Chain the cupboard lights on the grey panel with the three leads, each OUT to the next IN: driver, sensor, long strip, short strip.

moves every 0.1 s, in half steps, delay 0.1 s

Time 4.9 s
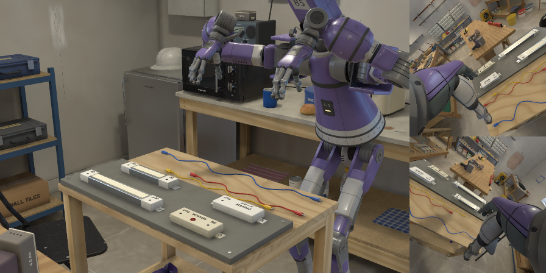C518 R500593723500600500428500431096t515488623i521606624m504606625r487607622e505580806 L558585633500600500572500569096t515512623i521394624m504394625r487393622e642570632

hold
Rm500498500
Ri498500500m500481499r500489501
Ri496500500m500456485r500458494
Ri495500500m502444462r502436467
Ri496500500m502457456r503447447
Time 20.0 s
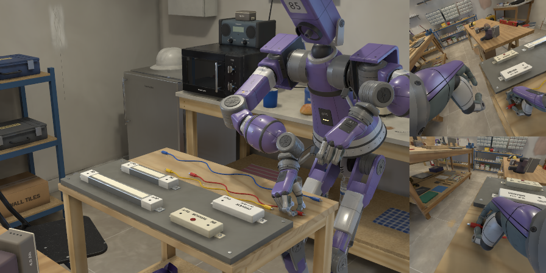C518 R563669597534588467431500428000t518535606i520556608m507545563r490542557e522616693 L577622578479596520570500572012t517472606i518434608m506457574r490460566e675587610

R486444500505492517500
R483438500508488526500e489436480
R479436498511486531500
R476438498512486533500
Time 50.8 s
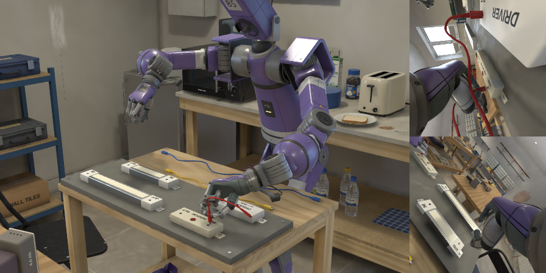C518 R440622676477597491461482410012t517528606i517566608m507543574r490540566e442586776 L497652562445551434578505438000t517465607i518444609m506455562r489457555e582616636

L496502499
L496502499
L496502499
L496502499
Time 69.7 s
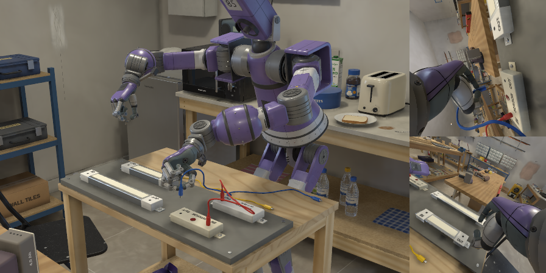C518 R430623686513597479443490418012t517528606i517566608m507543574r490540566e443590791 L480644579522539411597500524001t517466607i519445608m507455563r490457555e562601635

L499528501486500497500
L500514500
hold
L500500500
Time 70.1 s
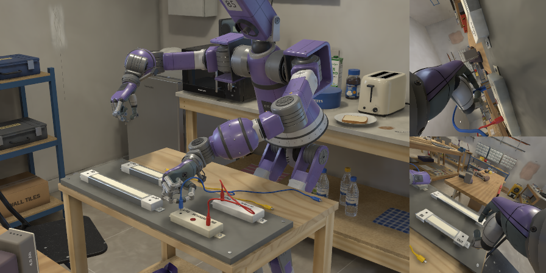C518 R430622686513597479443490418012t517528606i517566608m507543574r490540566e443589791 L479650579523532408597500524001t517466607i519445608m507455563r490457555e561604637

hold
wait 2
L500506503
L500510503
L499510501
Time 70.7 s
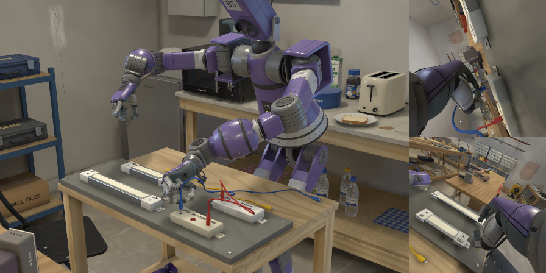C518 R430623686513597479443490418012t517528606i517566608m507543574r490540566e443589791 L479651580523532408597500524001t517466607i519445608m507455563r490457555e561604637

L499506499
L499504496
L500504494
L500504497
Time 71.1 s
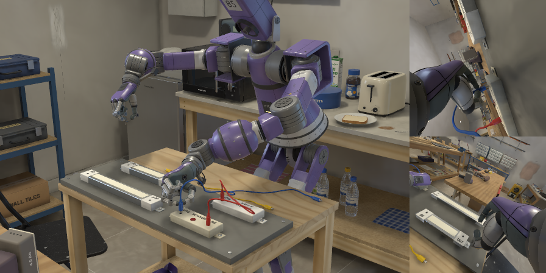C518 R430622686513597479443490418012t517528606i517566608m507543574r490540566e443589791 L479651579523532408597500524001t517466607i519444608m507455563r490457555e560605637

L500504500t501494497i501507496
L500506503t502493497i502508495
L501506504t502492496i502509494
Lt501491496i502510494
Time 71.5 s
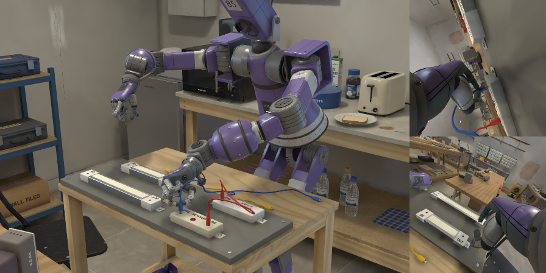C518 R430623686513597479443490418012t517528606i517566608m507543574r490540566e443589791 L479652579523532408597500524001t517466606i519444608m507455563r490457555e560605637

Lt502490495i502511493
Lt502489495
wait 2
Lt503483490i504517488m500500501r500500501
Lt504475483i506524480
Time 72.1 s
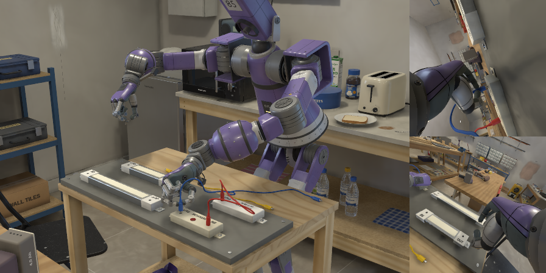C518 R430623686513597479443490418012t517528606i517566608m507543574r490540566e443589791 L479652579523532408597501524001t517465606i519444608m507455563r490457555e560605637

L501506499
L500508500t504474483i506525479
Lm500500499
L501508501i507525478
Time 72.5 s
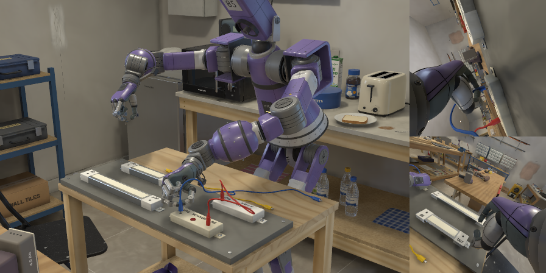C518 R430622686513597479443490418012t517528606i517566608m507543574r490540566e443589791 L479652579523532408597501524000t516464606i518444609m507455564r490457556e560605637

hold
hold
L503512500
L506520503
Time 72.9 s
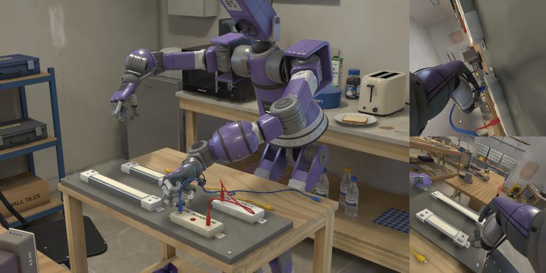C518 R430623686513597479443490418012t517528606i517566608m507543574r490540566e443589791 L479652579523532408597501524000t516464606i518444609m507455563r490457556e560606637

L508524503
L510526504
L510528504
hold
